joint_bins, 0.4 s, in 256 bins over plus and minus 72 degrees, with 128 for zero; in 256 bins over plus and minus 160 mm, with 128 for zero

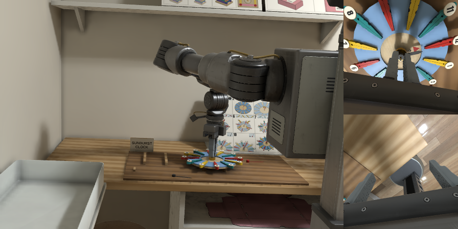R joints 134 43 -118 132 -71 26 -154, 403 -284 258, 0 0 -100, -50 -87 0, 110. L joints 98 34 -115 103 -69 2 38, 513 262 60, 0 0 -100, 87 -50 0, 11. Torso joints 709. Camera -963 526 488, 98 -6 -19, -6 -100 5

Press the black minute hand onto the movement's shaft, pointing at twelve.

128 128 128 128 128 128 128 255 128 128 128 128 128 128 128 54 128
